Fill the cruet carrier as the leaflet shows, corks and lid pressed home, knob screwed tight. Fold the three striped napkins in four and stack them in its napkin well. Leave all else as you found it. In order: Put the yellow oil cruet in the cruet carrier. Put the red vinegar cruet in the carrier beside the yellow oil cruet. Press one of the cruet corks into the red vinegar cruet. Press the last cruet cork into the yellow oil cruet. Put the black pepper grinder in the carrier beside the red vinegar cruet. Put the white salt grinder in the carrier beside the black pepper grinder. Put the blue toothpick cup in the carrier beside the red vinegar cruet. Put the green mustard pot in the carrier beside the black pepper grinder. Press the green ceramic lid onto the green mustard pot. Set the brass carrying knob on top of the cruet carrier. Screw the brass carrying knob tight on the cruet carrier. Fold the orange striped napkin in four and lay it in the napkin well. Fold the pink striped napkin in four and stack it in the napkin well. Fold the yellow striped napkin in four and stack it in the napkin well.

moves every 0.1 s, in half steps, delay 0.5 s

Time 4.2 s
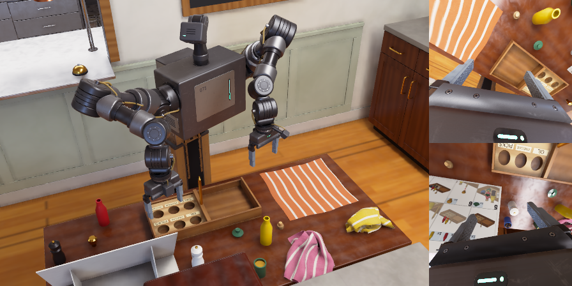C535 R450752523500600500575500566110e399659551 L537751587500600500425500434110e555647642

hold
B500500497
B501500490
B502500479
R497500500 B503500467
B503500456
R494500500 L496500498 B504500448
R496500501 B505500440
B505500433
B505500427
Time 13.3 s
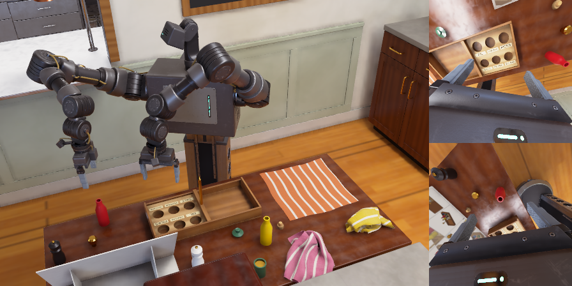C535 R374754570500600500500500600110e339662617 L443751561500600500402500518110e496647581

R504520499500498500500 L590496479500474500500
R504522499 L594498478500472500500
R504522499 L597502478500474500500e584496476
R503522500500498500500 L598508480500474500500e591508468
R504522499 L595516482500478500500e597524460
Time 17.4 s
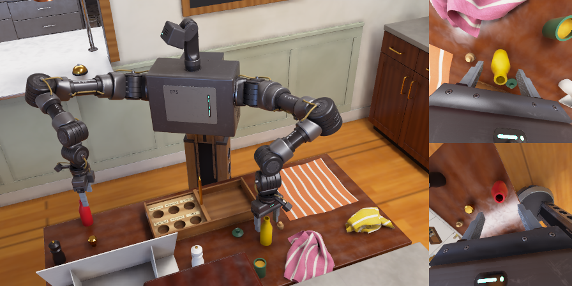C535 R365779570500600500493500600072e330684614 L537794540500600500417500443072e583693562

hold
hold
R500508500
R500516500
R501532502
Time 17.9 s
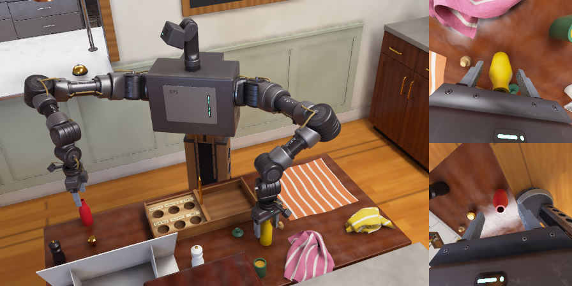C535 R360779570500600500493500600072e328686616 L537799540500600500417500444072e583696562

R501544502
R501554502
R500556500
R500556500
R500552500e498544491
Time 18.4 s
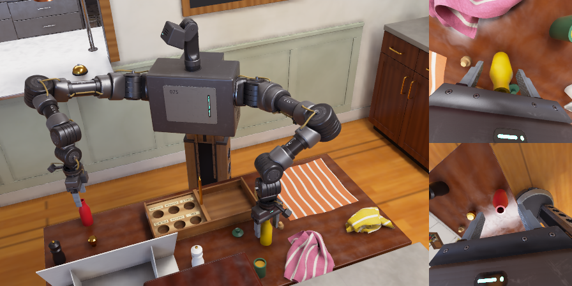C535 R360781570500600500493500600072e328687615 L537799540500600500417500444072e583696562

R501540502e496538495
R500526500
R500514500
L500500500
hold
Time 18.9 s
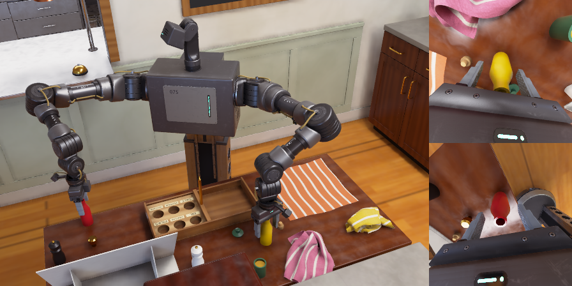C535 R360794570500600501493499600072e328696612 L537799540500600500417500444072e583696562

hold
R500498500500500500496 L500500500500500500496
hold
R500500500500500500496 L500500500500500500496
R500500500 L500500500500500500496
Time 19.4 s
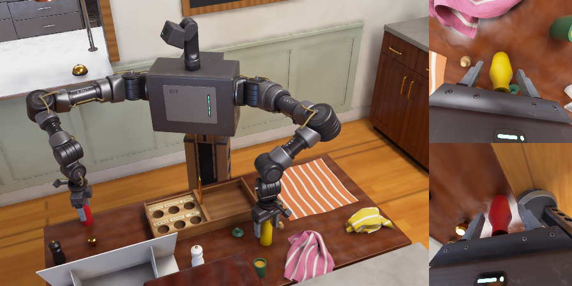C535 R360799570500600500493499600072e328699612 L537799540500600500417500444072e583695562

R500500500500500500496 L500500500500500500496
L500500500500500500496
R500500500500500500496 L501498502500500500496
L501498502500500500496
R500500500500500500496 L500500500500500500496
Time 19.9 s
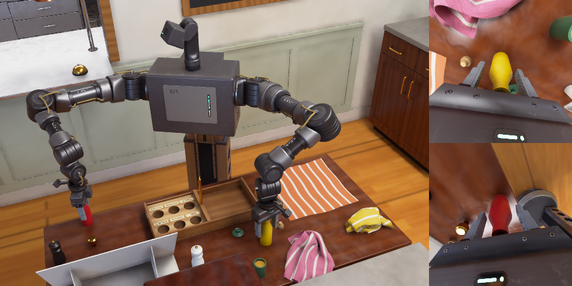C535 R360799570500600500493499600064e328699612 L537799540500600500417500444064e583695562

L500500500500500500496
R500500500500500500496 L500500500500500500496
L500500500500500500496
R501498502500500500496 L500500500500500500496
L500500500500500500496
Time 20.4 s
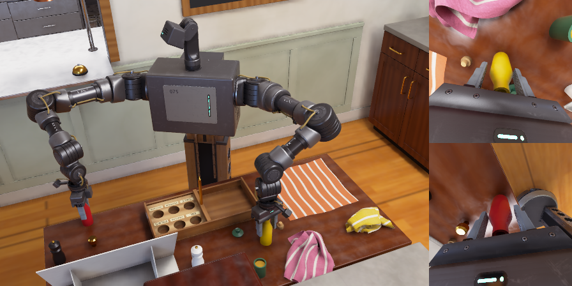C535 R360799570500600501493499600052e328699612 L537799540500600500417500444054e583695562

R500498500500500500496 L500500500500500500496
R500500500 L500500500500500500496
hold
L500500500500500500496
R500500500500500500496
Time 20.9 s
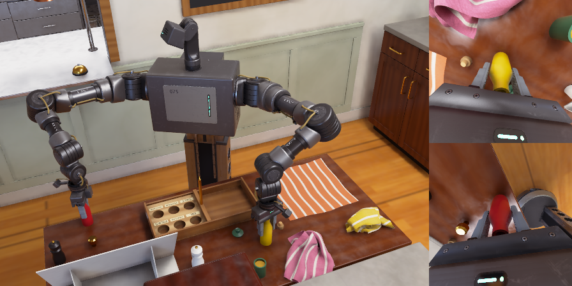C535 R360799570500600501493499600044e328699612 L537799539500600500417500444044e583695562

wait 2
R500492500 L500488500
R500482500 L500472500
R500464500 L500444500
R500448503 L498422501e507446518
R500438503 L494412505
R500434503 L484418509
R503436500500498500500 L462440514500504500500
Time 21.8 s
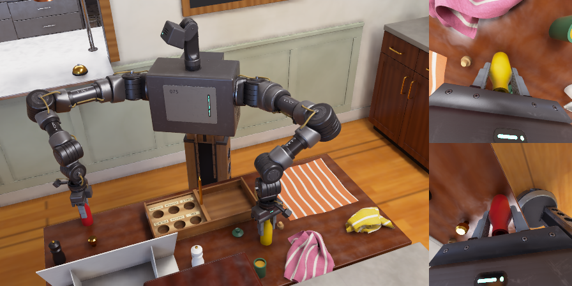C535 R360798570500600501493499600043e328699612 L537797539500600500417500444043e583694562

R507442496e504460507 L439466518500508500500
R519456492500498500500 L420486523500510500500
R534472487500496500500 L411496528500510500500
R548486483500494500500 L407498529500510500500
R556494479500492500500 L405498531500510500500e415488468
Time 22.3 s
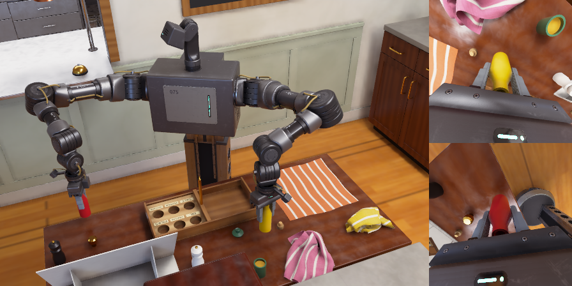C535 R361784570500600500493500600043e327692615 L534779541500600500417500444043e583683565

R560498478500492500500 L408500531500510500500e414490470
R561500479500492500500 L408500531500512500500e413492474
R561498479500494500500 L408498531501510502500e411496479
R561498479500494500500 L405498531501510502500e411496481
R560498478499492498500 L408498531500510500500e406498485
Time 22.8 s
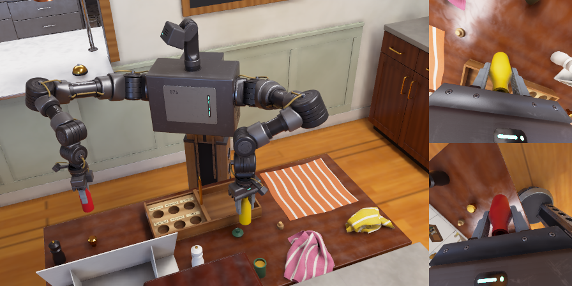C535 R369777567500600500489500599043e332686610 L513777547500600500413500451043e566680558

R560500478499492498500 L408500531500512500500e404500489
R560498478500492500500 L408500531500510500500e408500494
R561498479500492500500 L410502530501510502500e409504498
R558498479500492500500 L427514525498508501500
R555498482500494500500 L445526518498506501500
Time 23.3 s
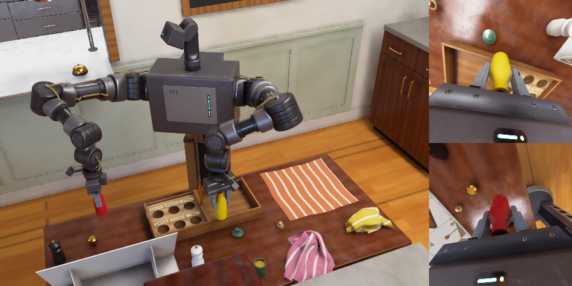C535 R383777562500600500483500599043e342686599 L491777555500600500409500459043e544679553

R544498484500496500500 L468534512
R531498490 L487530503501502502500
R515498496 L498518501
hold
hold
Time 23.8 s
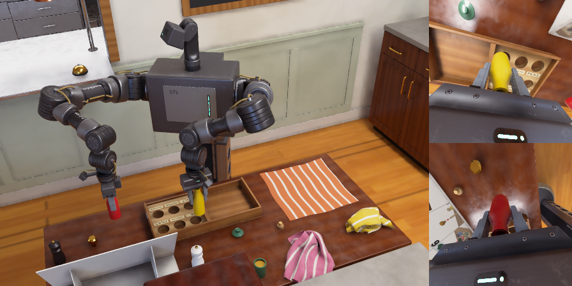C535 R397777556500600500477500597043e353685590 L472780561501600500406500466043e524681552

R498498501500498500500
hold
hold
hold
L500500500
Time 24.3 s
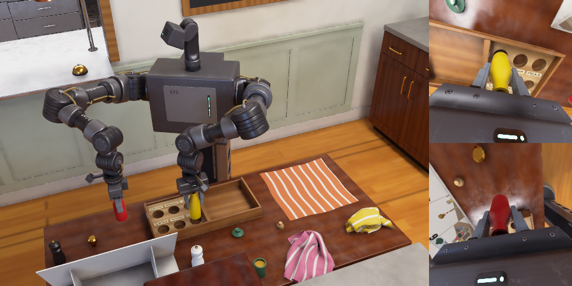C535 R401777555500600500476500597043e356685588 L470784562500600500406500467043e522684551

L500504500
L498508501
L498510501
L500512500
L501512502
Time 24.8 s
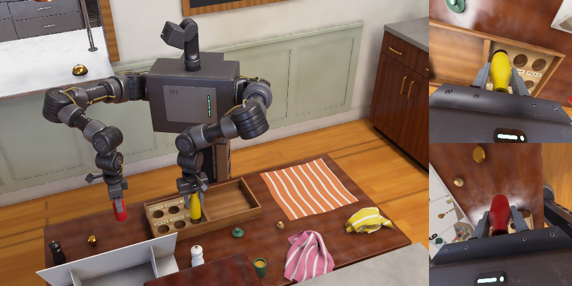C535 R401777555500600500475499597043e356685588 L470784562500600500406500467043e522684551

L501512502
L501510502
L500510500
L500510500
L498512501
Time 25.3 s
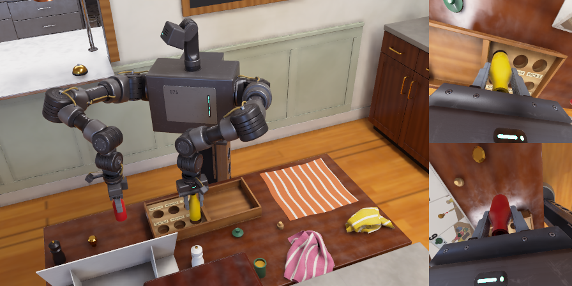C535 R401777555500600500475499597043e356685588 L470787562500600500406500467043e522687551

L498512501
L500512500
L501510502
L501510502
L501512502
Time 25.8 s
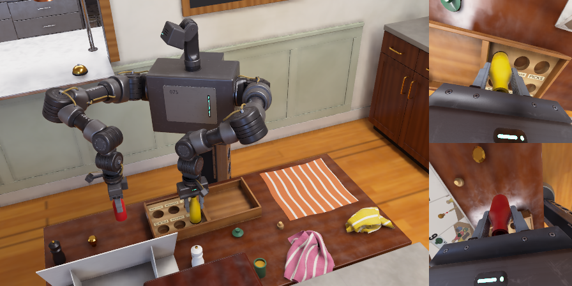C535 R401777555500600500475499597043e356685588 L470790562500600500406500467043e521689550

L500512500
L500512500
L500510500
L501512502
L501510502
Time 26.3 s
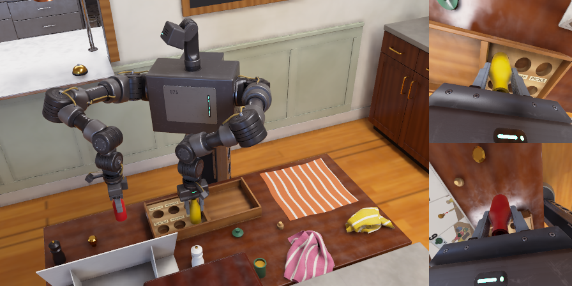C535 R401777555500600500475499597043e356685588 L470793562500600500406500467043e521691550

L498512501
L498510501
L500498500
hold
hold
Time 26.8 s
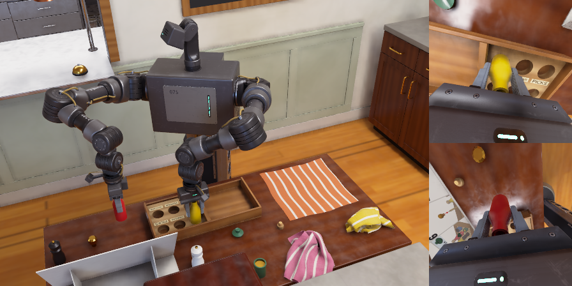C535 R401777555500600500475499597043e356685588 L470796562500600500406500467043e520694549

hold
hold
hold
L498500501500500500515
hold
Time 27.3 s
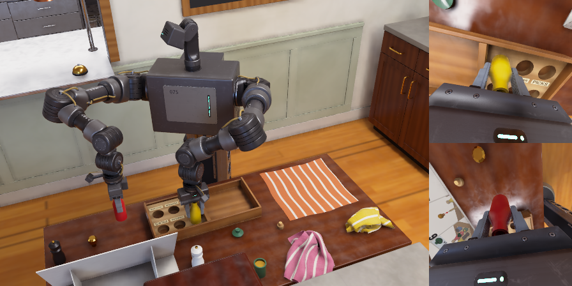C535 R401778555500600501475499597043e356685588 L470797562500600500406500467043e520694549

hold
hold
hold
hold
R506498500 L501488502
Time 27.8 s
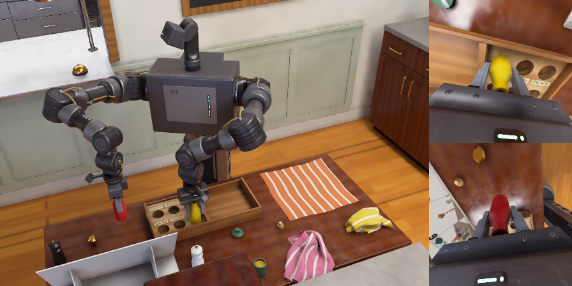C535 R401777555500600500475499597043e356685588 L470797562500600500406500467059e520694549

R514498501 L501472502
R528498502500498500500 L500444500
R539498503 L503424500
R549498503500498500500 L507412499499498498500
R552498503500498500500 L514418498500496500500
R552498503500498500500 L533436493500488500500
R549498503500498500500 L558460488500480500500
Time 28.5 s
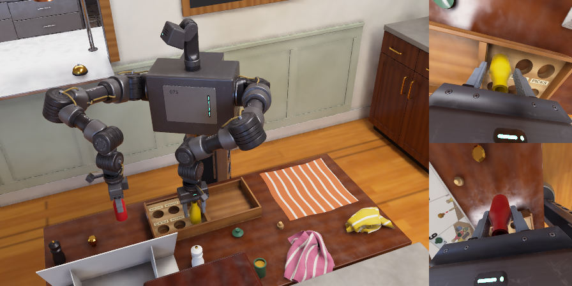C535 R403777555500600500475499597043e358685587 L470794562500600500406500467058e521691550

R552500503500498500500 L578482484500472500500
R554500502500498500500 L592494482500468500500e589492506
R552498503500496500500 L597500481500464500500
R549498503 L597500481500464500500
R551498504 L598502485502464499500
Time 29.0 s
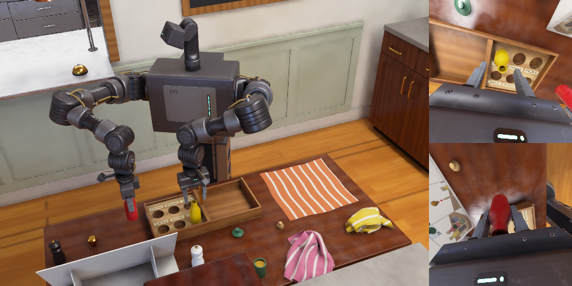C535 R414777555500600500473499596043e366686582 L474776561500600500408500462058e530678552

R551498501500498500500e546494487 L597506488500466497500
R552498503 L597512494499466498500
R551498501 L595518498500466500500
R551498504499498498500 L598520504500464500500e590518531
R551498504499496498500 L596522505500464500500
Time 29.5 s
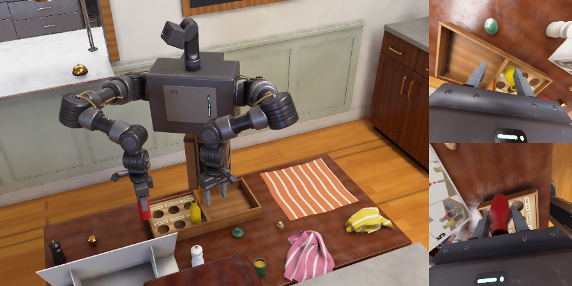C535 R426777555499600501471499596043e376686578 L496774556500600500421499438058e553678554

R551500504 L596522508499464498500
R552500503500498500500 L596524508500464500500
R551498501500498500500 L596524508502466499500
R549498503 L595524506500466500500
R544504502500498500500 L589528506499468498500e571526553
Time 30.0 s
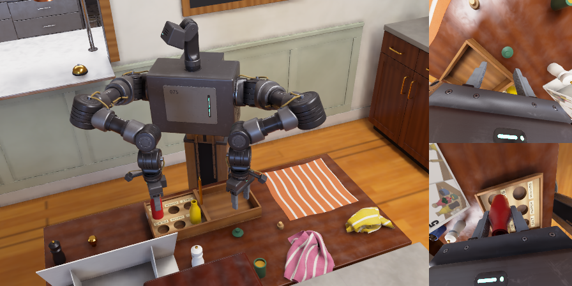C535 R438777556500600500470500595043e386686575 L519778555500600500442500418058e575682561

R537512503500498500500 L579534506499470498500
R523522502 L556548505502478499500
R511532501 L535560501502486499500
R504530499 L516556500e511548501
R502522499 L504542499
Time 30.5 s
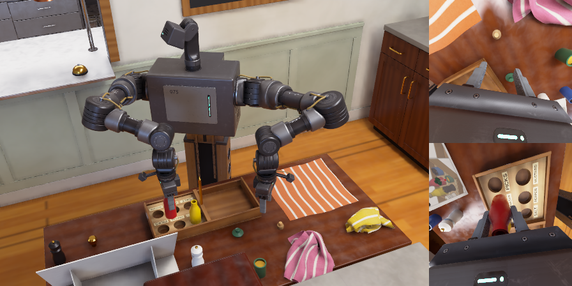C535 R451777556500600500468500595043e397687573 L542784556500600500468500405058e596690573

R500510500 L500522500
hold
hold
hold
hold
